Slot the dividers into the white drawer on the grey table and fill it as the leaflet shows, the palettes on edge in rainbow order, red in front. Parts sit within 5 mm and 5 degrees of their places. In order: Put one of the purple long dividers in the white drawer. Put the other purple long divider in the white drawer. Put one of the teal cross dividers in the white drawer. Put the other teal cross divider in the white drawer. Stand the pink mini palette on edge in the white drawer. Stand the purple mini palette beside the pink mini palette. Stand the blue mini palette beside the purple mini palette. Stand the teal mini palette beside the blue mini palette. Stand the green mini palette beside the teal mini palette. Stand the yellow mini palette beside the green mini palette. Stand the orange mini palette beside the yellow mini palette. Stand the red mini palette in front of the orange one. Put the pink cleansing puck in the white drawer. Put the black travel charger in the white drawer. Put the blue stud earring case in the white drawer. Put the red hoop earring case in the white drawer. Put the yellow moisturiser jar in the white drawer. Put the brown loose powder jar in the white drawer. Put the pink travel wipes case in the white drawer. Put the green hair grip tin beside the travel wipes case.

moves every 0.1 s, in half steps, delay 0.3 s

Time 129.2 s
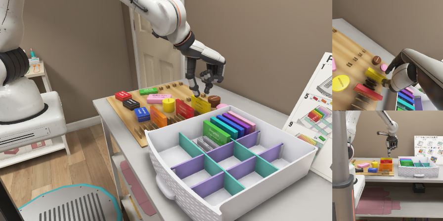C527 R531571431502600501588498548009t521545676i522588678m509562605r486557594l470555585e412457414

hold
hold
hold
hold
hold
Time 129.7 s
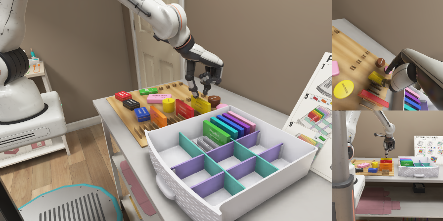C527 R531575436501600501588498548009t521545676i522588678m509562605r486557594l470555585e414458416

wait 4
R498498498
hold
hold
hold
R496504499t500501500
R496512497t501505499i500496499m500500499r500500499l500500499
R496520497t500502500i499498500m500500501r499500500l501500500
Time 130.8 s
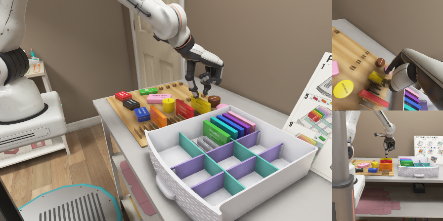C527 R531575435501600501588498548009t521545676i522588678m509562605r486557594l470555585e414458416

R498522498t500502500i500498500m500500499r500500499l501500500
R498520498t501505499i501495499m500500497r500500497l500501498
R498514500t500501500i500499500m499500500r500500501l500500501
Rt500498501m500500502l500500501
Ri499502501m500500502r500500502
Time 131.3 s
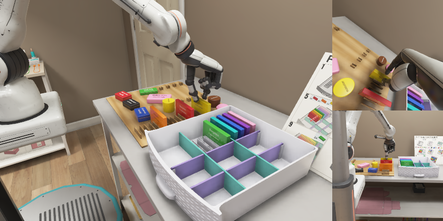C527 R530580435501600501588498548004t521548676i522586678m509562605r486557593l470555584e416459416

R498498500
hold
Rt500504500i501497500
Rt500507500i501494500
hold
Rt500502499i500498499
Rt500506497i500494497m500500498r500500498l500500499
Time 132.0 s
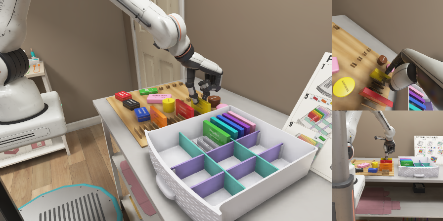C527 R530581435501600501588498548004t522548677i522585678m509562605r486557594l470556585e417460416

Rt501511496i502489496m500499495r500500496l501500496
R498496500t501514496i502488496m500500495r500500496l501501496
R498484500t501513496m500500495r500500496l501501496
R498466500m500500495r500500496l501501496
R498438500r500501496
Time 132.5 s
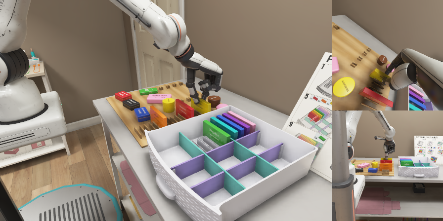C527 R530582435501600501588498548000t521551676i523582678m509562603r486557592l470556583e417460415

R496414497m500500496r500501496l500501497
R495400487m500500496r500501496l500501497
R494400470500500498500
R492424439503500495500m500500496r500501496l500501497
R490452410504500491500
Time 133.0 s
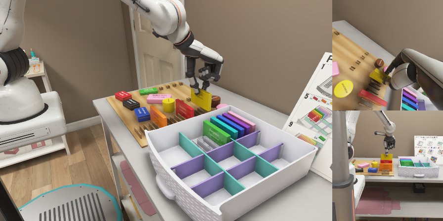C527 R530569435502600501588498548000t521552676i523582678m509562596r486558586l470557577e411456416

R490482392502500488500m500501497r499502498l500501498
R489498387502500488500
R489506387502500488500m500501498r499502499
R489508387502502488500
R488512391502502490500
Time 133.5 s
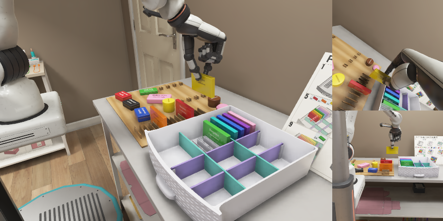C527 R529552416509600503587490548000t521552676i523582678m509563591r486559581l469559573e402452411

R488524400502500490500
R494550431502500492500
R497572465
R498562491
R498540500
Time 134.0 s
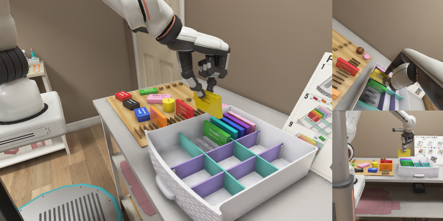C527 R526556386520598506586479547000t521552676i523582678m509564589r485561580l469559573e403454401

R498516502
hold
hold
hold
hold
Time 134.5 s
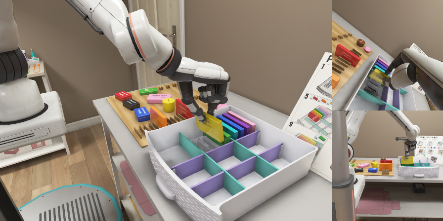C527 R526569381521598506586478547000t521552676i523582678m509564589r485561580l469559573e409458397

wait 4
R498498502
hold
hold
hold
R500510502500502498500
R500522502502504498500
R498526502
R498524500t503512496r500501499
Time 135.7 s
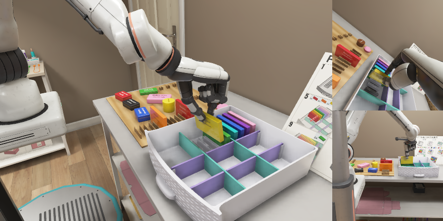C527 R526569382521598506586478547000t521552676i523582678m509564589r485561580l469559573e409457397

R498518502
R498510502
R498504502
R496504499
R492502498
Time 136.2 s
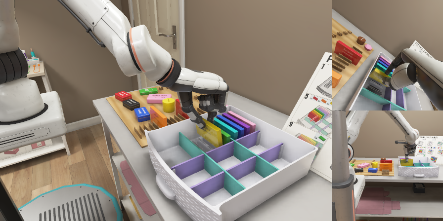C527 R526576382522597506586478545000t522552676i523582678m509564589r486561580l469559572e411459395

R491502496
R495504497500500502500
R502506498501500504500
R506506501503500507500
R506508501501500506500
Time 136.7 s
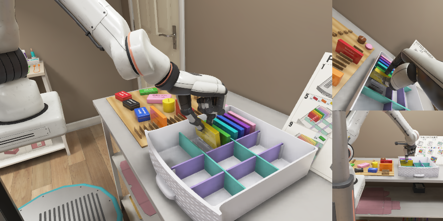C527 R525577381522597506586477545000t522552676i523582678m509564589r486561579l469559572e411459395

R506506501501500506500
R506508501501500504500
hold
R500498502500500500500
R498496502
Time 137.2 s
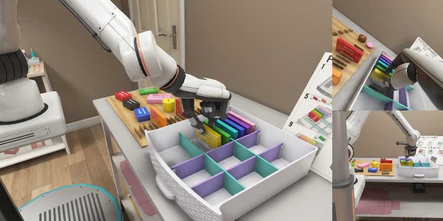C527 R527580381517598508587482545000t522552676i523582678m509564589r486561579l469559572e415462394

hold
Rt501509497i501491497
R496498499t500503499i500497499
R494498499t500499500i500501500
Ri500501500
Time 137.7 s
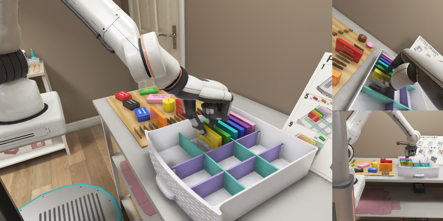C527 R527581381516598508587482545000t522552676i523582678m509564589r486561579l469559572e416462394

R496494499t500498500i500501500
R498488500t501497500i500502500
R498482502t501497500i500503500
R498478502t500498500
R495472503t499498500m500499506r500497504l501498503
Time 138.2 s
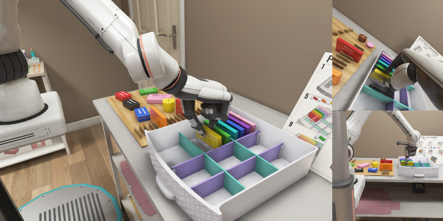C527 R527580381516598508587482545002t522550676i522584678m509564589r486561579l469559572e415462394

R480464518499500504500i499501500r500496505l501496505
R460460537499500506500m500499511r500498509l500499506
R440470553497498505500t500499501r500499506l500499504
R427484567494498507500m499501506
R422492570496498509500t500499500m499500503r500500503l501500502
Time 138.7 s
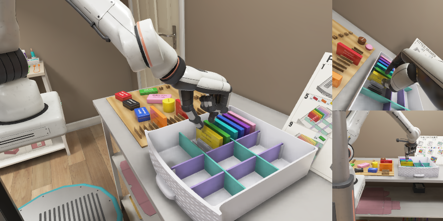C527 R525574382515599508588483545007t521547676i522588678m509562594r486558583l469557575e411459396

R420494571496498511500m500500503r500500503l501500502
R420494571496498511500m500500503r500500503l501500502
R424496570496498511500r500500503l500500502
R437512558498498510500m500500502l500500503
R452528543498498508500
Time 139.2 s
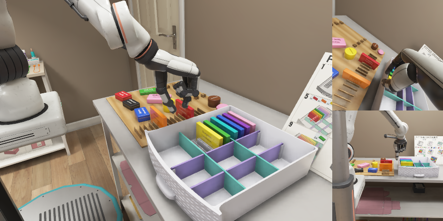C527 R506569399508600504588491546008t521545677i522588678m509562603r486557591l469556581e394450407

R475532523l501500502
R492526509
R498518500
hold
hold
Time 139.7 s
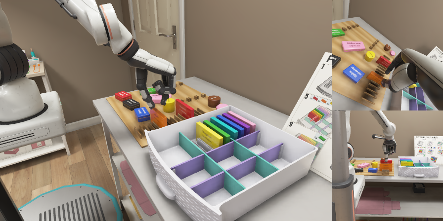C527 R491574413502600501588498547009t521545676i522588678m509562606r486557594l469556584e383447413

hold
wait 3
R499504504t500501500i500498500
R499512506t501505499i501494499m500500498r500500498l500500499
R499520504t500501500i500498500m499500500r500499500l500499500
R500522502t501505499i501495499m500500498r500500499l500500499
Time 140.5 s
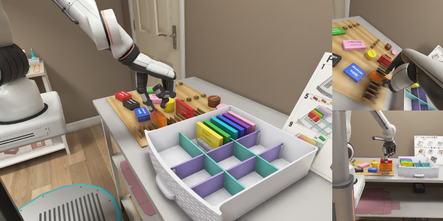C527 R491576413502600501588498548009t521545676i522588678m509562606r486557594l470556585e385447412

R500520502t500499500i500502500m500500501r500500501l501500501
R500514500
R500508500500500500500t499498501i499503501
hold
hold
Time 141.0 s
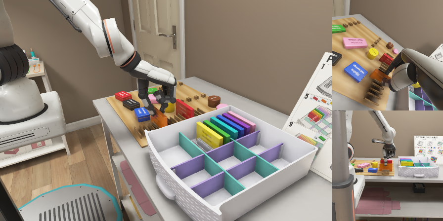C527 R491582414501600501588498548003t522548676i523584678m509562605r486557593l470556584e389448412

hold
R498498500t500504500i500496500
Rt500506500i501493500
Rt500506500i501493500
Rt500501499i500497499
Rt501506498i501494498m500500498r500500499l500500499
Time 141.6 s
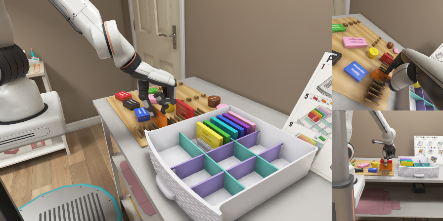C527 R491582414501600501588498548003t521549677i522584679m509562606r486557594l470556585e390448411

Rt501511496i502489496m500499495r500500496l500500496
R500496500t501514496i502487496l501500496
R498486500m500500495r500500496l501501496
R498472500m500500495r500500496l501501496
R498450500r500500496
